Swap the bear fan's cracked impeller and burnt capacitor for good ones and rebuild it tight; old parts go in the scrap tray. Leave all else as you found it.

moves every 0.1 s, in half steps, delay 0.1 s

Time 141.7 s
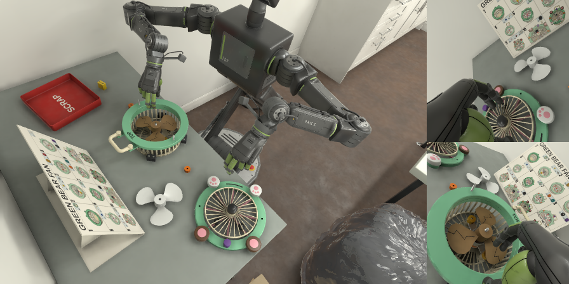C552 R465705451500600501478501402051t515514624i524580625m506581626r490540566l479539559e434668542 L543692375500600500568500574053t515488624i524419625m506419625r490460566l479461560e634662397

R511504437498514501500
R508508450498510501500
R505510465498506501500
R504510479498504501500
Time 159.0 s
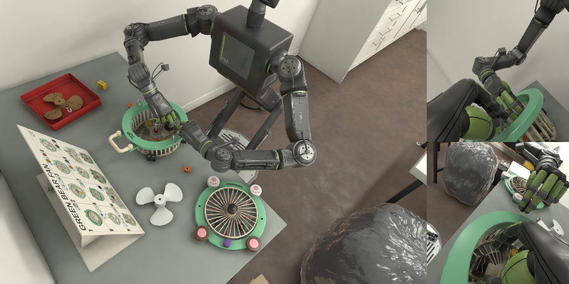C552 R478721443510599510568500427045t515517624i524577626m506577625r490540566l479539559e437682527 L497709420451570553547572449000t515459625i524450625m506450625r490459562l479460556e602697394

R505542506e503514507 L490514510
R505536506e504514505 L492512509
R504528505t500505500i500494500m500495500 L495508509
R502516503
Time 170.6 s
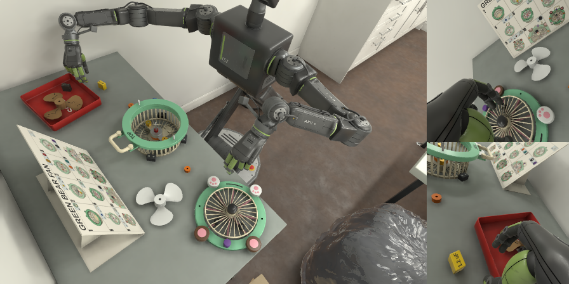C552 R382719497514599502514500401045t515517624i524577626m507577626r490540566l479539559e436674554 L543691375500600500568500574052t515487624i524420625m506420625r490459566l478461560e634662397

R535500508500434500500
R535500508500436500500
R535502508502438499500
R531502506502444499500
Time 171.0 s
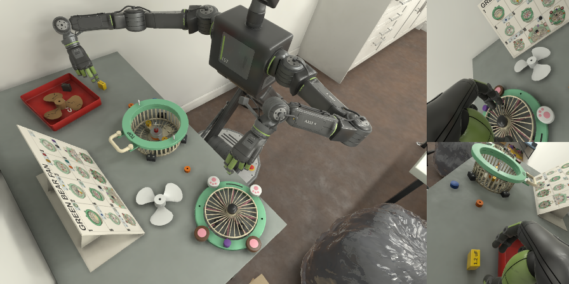C552 R389720499511599507560500420045t515517624i524577626m507577626r490540566l479539559e434673542 L543692375500600500568500574052t515487624i524420625m506420625r490459566l478461560e634662397

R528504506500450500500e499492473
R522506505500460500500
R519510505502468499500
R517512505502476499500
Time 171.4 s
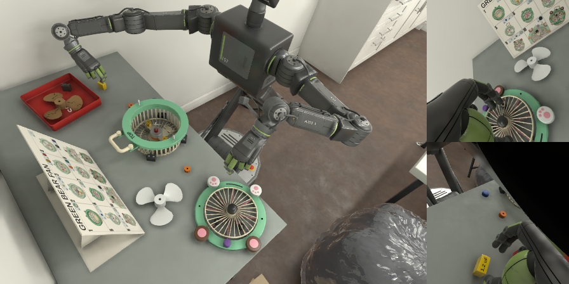C552 R394722500508599511583500445045t515517624i524577626m507577626r490540566l479539559e434672537 L543691375500600500568500574052t515487624i524420625m506420625r490459566l478461560e634662397

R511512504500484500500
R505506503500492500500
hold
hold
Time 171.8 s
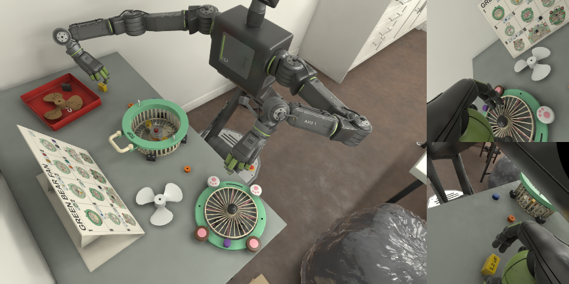C552 R396724500507599512589500454045t515517624i524577626m507577626r490540566l479539559e434673535 L543692375500600500568500574052t515487624i524420625m506420625r490459566l478461560e634662397

hold
hold
R503486498
R505474491500502500500
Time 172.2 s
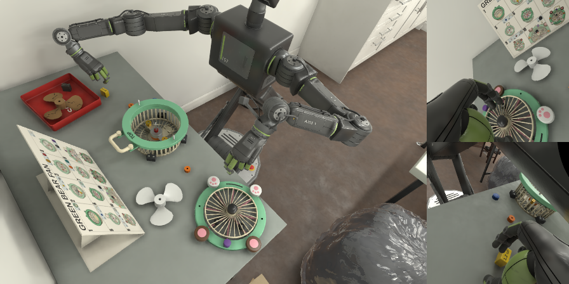C552 R396724500507599513589500454045t515517624i524577626m507577626r490540566l479539559e434673535 L543692375500600500568500574052t515487624i524420625m506420625r490459566l478461560e634662397

R509474480500506500500
R515486470500508500500
R517504466500510500500
R515518465500510500500
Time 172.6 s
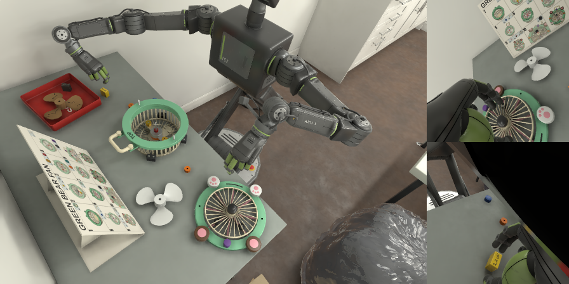C552 R398720495507599512587500450045t515517624i524577626m507577626r490540566l479539559e434672535 L543691375500600500568500574052t515487624i524420625m506420625r490459566l478461560e634662397

R512520473498506501500
R509514483498504501500
R505506493
hold
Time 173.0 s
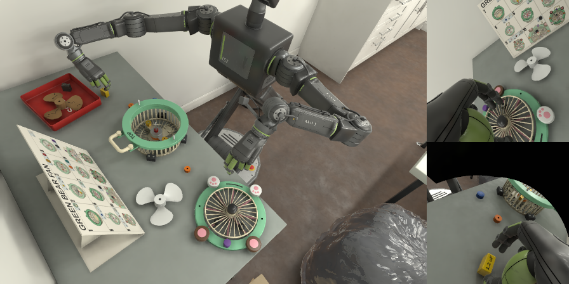C552 R400724489508599512584500446045t515517624i524577626m507577626r490540566l479539559e435675535 L543692375500600500568500574052t515487624i524420625m506420625r490459566l478461560e634662397

hold
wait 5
R502504496
R503512490
R503516495
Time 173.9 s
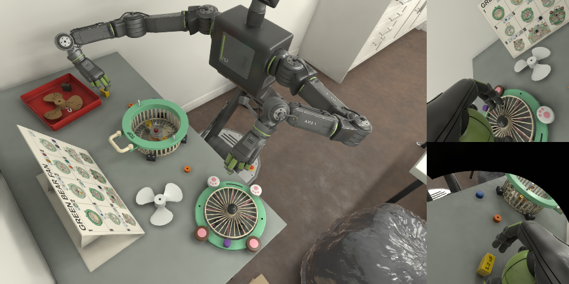C552 R400724489507599511584500446045t515517624i524577626m507577626r490540566l479539559e435675534 L543691375500600500568500574052t515487624i524420625m506420625r490459566l478461560e634662397

R504518499
R504520505500502500500
R504522505
R504520505
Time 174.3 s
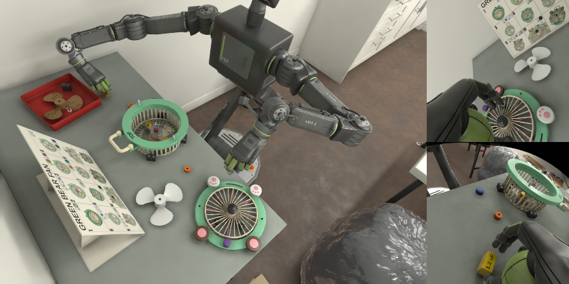C552 R400729488508599512584500445045t515517624i524577626m507577626r490540566l479539559e435677533 L543692375500600500568500574052t515487624i524420625m506420625r490459566l478461560e634662397

R502518503t500505500i500494500m500494500
hold
Rt500505500i500494500m500494500
Rt500504500i500493500m500494500
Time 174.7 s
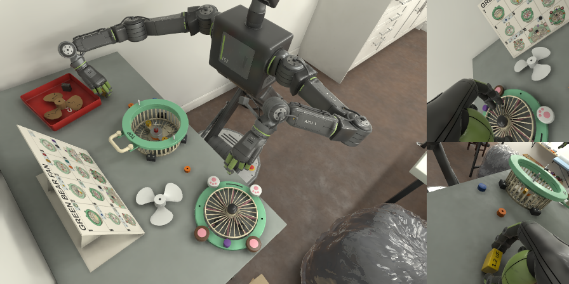C552 R401733489508599512584500445037t515520624i524573626m507572626r490540566l479539559e436679533 L543692375500600500568500574052t515487624i524420625m506420625r490459566l478461560e634662397

Rt500504500i500493500m500494500
Rt500499500i499496500m500494500
Rt500507499i499496499m499497499
Rt501516496i499494498m499495497r500500497l500500498
